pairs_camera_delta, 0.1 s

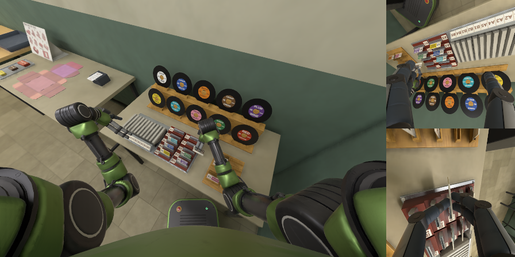R 39 130 835, -27 77 57, -42 44 -79, 0, tips 0 -8 145, 12 8 147, -12 8 147. L -370 -12 685, 42 36 84, -58 -60 55, 126, tips 0 75 145, 12 -74 147, -12 -74 147. Base. Camera 878, 0 -56 -83

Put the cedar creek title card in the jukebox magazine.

R: position x=-42 y=-25 z=+20 rotation rx=-0.7 ry=-0.7 rz=+0.3 thumb thumb_x=+0 thumb_y=+6 thumb_z=-3 index index_x=+0 index_y=-5 index_z=-2 middle middle_x=+0 middle_y=-5 middle_z=-2 | L: position x=+0 y=+0 z=+0 | base forward=+0 left=+0 turn_left=+0.0
